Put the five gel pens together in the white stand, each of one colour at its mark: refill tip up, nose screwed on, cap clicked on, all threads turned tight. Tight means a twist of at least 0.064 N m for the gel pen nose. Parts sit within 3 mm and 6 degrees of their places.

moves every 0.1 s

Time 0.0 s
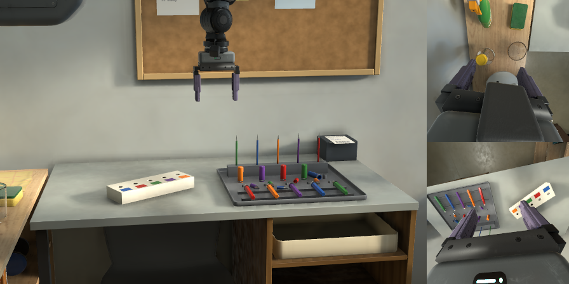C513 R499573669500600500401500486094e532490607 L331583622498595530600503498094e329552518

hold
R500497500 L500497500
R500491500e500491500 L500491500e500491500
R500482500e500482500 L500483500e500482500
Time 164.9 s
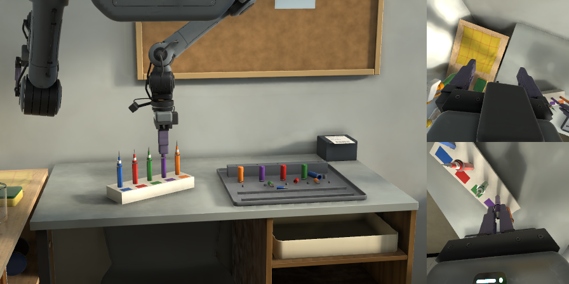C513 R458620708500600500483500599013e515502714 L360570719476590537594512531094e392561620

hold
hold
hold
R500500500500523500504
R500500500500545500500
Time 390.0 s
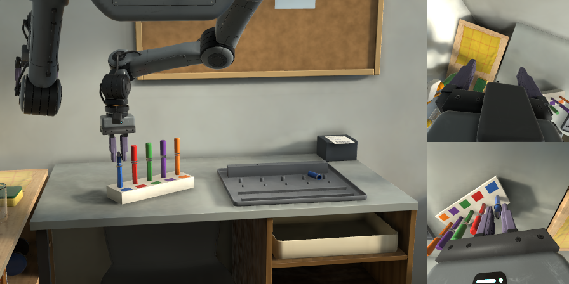C513 R428620684500600500406500467019e500538686 L360570719476590537594512531094e392561620

R500500500500455500500
R500500501500447500500e496485515
R500500500500447500500
R500499500500447500500
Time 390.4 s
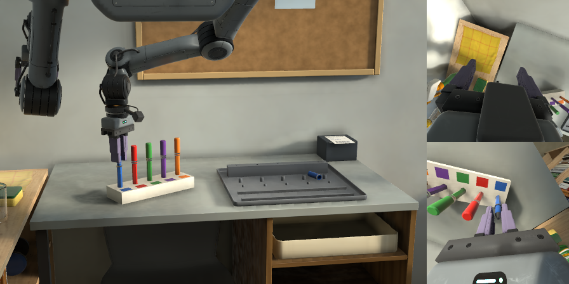C513 R428620684500600500461500408019e498533691 L360570719476590537594512531094e392561620

R500499500500447500500
R500500500500446500500
R500500500500446500500
R500500500500447500500e492482510
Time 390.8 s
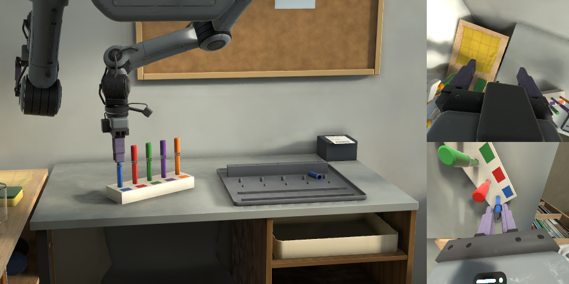C513 R428620684500600500541500409019e496527696 L360570719476590537594512531094e392561620

R500500500500447500500
R500500500500447500500
R500500499500447500500
R500499500500447500500
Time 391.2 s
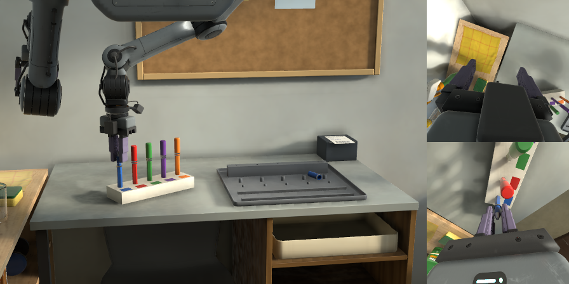C513 R428620684500600500594500466019e492519699 L360570719476590537594512531094e392561620

R500499500500447500500
R500500500500447500500e493487503
R500500500500447500500e497495501
R500500500500447500500e500498501
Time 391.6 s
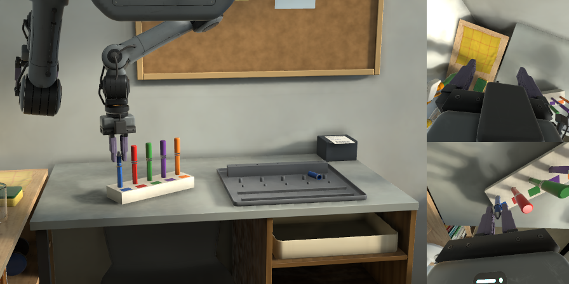C513 R428620684500600500590500545019e489514700 L360570719476590537594512531094e392561620

R500500500500447500500e500498501
R500500500500446500500e500500500
R499500500500446500500e501500500
R500500500500447500500e501502500
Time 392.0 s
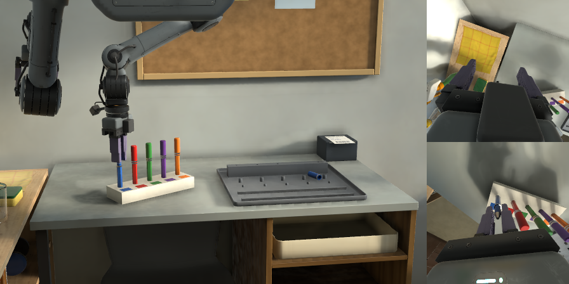C513 R428620684500600500529500596019e489514701 L360570719476590537594512531094e392561620

R500500500500449500500e500500500
R500500500500459500500e502503499
R500500500500472500500
R501501500500486500500
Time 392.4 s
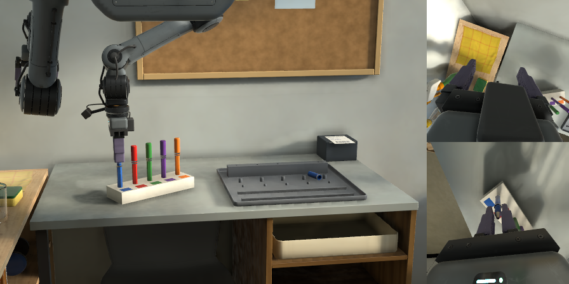C513 R428620684500600500475500597019e490514700 L360570719476590537594512531094e392561620

R500500500500495500500
hold
R500500500500500500480
hold
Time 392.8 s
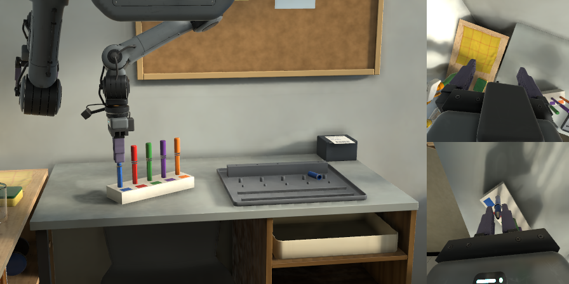C513 R428620684500600500473500596019e489514701 L360570719476590537594512531094e392561620

hold
hold
hold
hold
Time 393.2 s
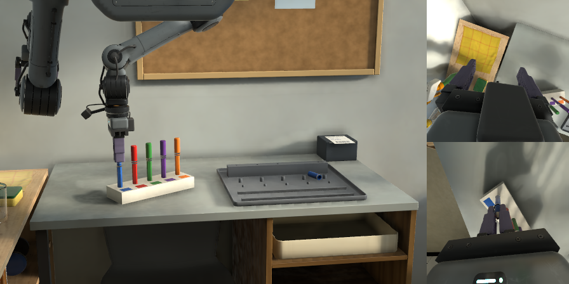C513 R428620684500600500474500596012e489514701 L360570719476590537594512531094e392561620

R499500500500523500496
R499500500500545500500
R500500500500552500500
R500500500500553500500
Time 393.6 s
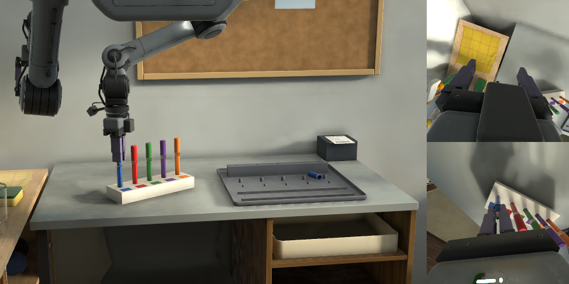C513 R428620684500600500536500593013e492519699 L360570719476590537594512531094e392561620

R500500500500553500500
R500500501500553500500
R500500501500553500500
R500500500501552500500
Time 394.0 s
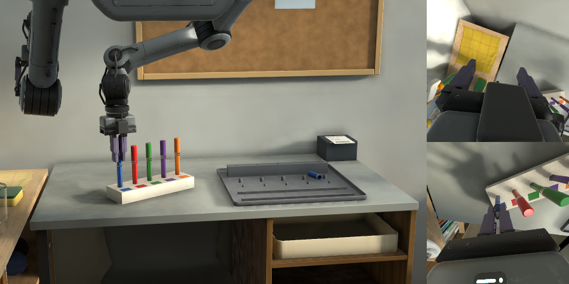C513 R428620684500600500592500539013e496526696 L360570719476590537594512531094e392561620

R500500500501552500500
R500501501500553500500
R500501501500553500500
R500501501500552500500
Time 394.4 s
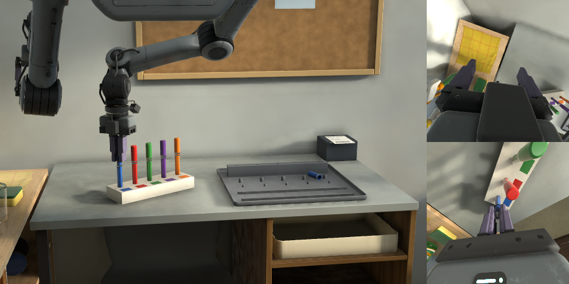C513 R428620684500600500592500461013e499533691 L360570719476590537594512531094e392561620

R500501500500552500500e502510491
R500501500500553500500e501506494
R500500500500553500500e500502498
R500500500500553500500
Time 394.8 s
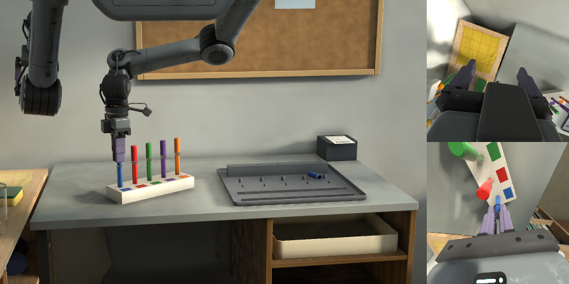C513 R428620684500600500536500407013e499536689 L360570719476590537594512531094e392561620

R500500501500552500500e500503498
R500500500500553500500
R500500500500553500500e500502498
R500500500500553500500
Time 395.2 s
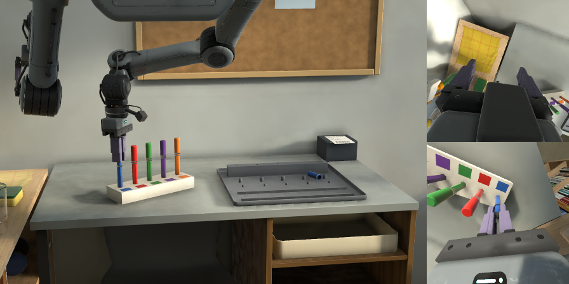C513 R428620684500600500458500409013e500538687 L360570719476590537594512531094e392561620

R500500500500553500500
R501500500500551500500
R500500500500541500500e501507492
R500500500500528500500
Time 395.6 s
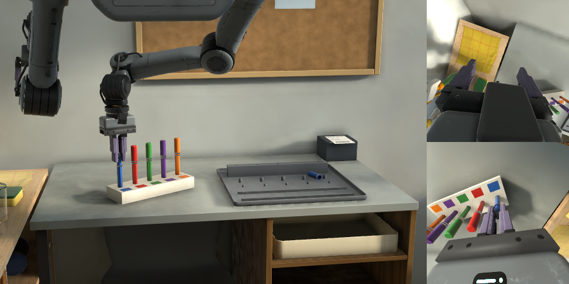C513 R428620684500600500411500455013e500541683 L360570719476590537594512531094e392561620

R500500500500515500500
R500501500500503500500
R500501500500490500500
R500500500500481500500
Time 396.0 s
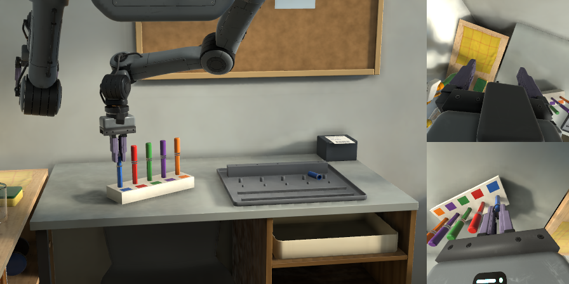C513 R428620684500600500412500453013e500542682 L360570719476590537594512531094e392561620

R500500500500485500500
R500500500500494500510
R500500500500499500507
hold
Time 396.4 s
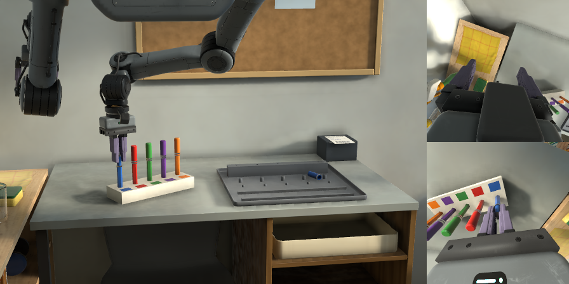C513 R428620684500600500416500445013e500541683 L360570719476590537594512531094e392561620

hold
hold
hold
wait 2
R500492500e499493507
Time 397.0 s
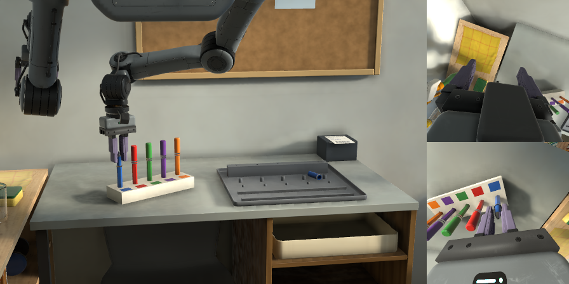C513 R428620684500600500416500445020e500541683 L360570719476590537594512531094e392561620

R500482500500500500506e497480521
R501473502e495465534
R507469503500499500500e498458538
R523468507499494500500e514460538
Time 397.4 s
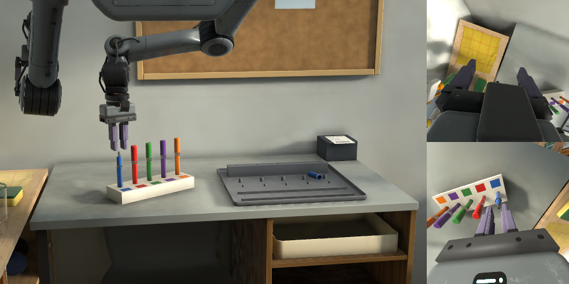C513 R429609685499600501417500445024e499528696 L359570719476590537594512531094e392561620

R539471512499487499500e529462537
R550477516499478499500e538456537
R554483518499472500500e542447535
R557488519500470500500e544446528
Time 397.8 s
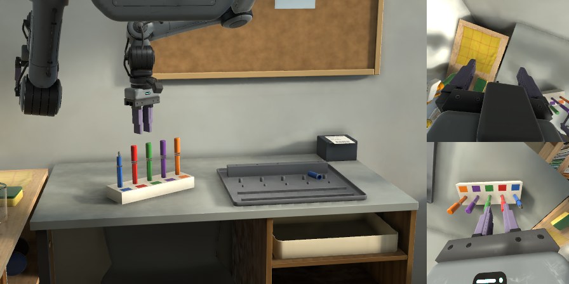C513 R448599691499600501437500423026e515509712 L360570719476590537594512531094e392561620

R559490519500469500500e550459517
R559493518499469500500e556474507
R559496518499469500500e558478501
R558498519500469500500e561486494
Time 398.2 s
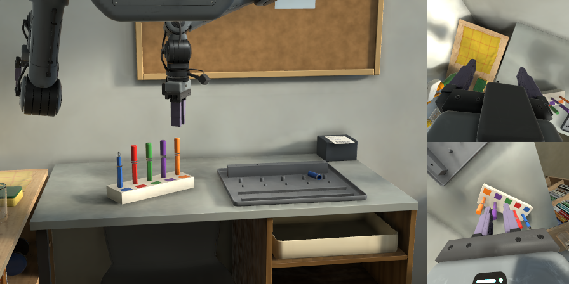C513 R474596700499600500479500402026e538494716 L360570719476590537594512531094e392561620

R557499520500470501500e562490487
R558502519500470501500e558485484
R558503519500470501500
R557504519499469502500
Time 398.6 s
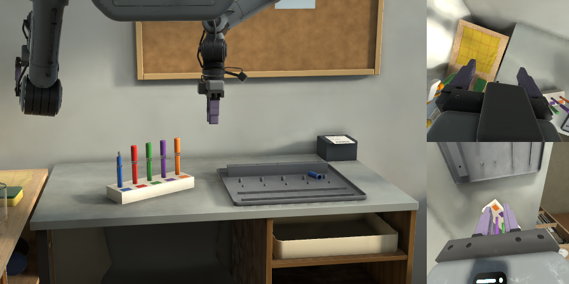C513 R499596708497600499524500403026e564488710 L360570719476590537594512531094e392561620

R557506519499469502500
R557508519499470502500
R557509519499470502500e535497473
R556511518499469502500e529504474
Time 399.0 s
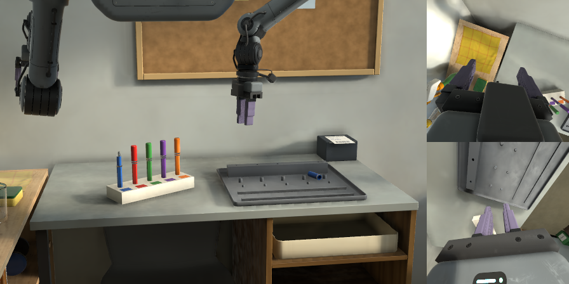C513 R524600717495600496564500424026e582485698 L360570719476590537594512531094e392561620

R556514517499469502500e522506478
R556516518498470501500e513504486
R556519518497470501500e507508491
R554522517497470501500
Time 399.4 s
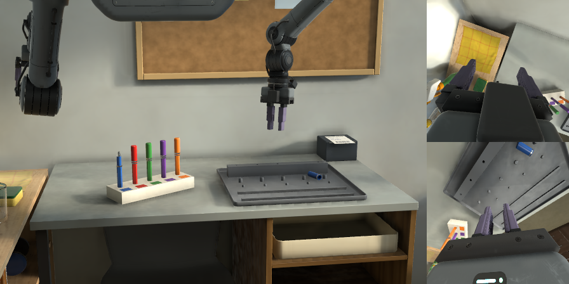C513 R549607725496599490592500460026e589488691 L360570719476590537594512531094e392561620

R552526515497470501500
R547530515496470501500
R543533514496470500500e479523514
R534535511496470499500e475530513
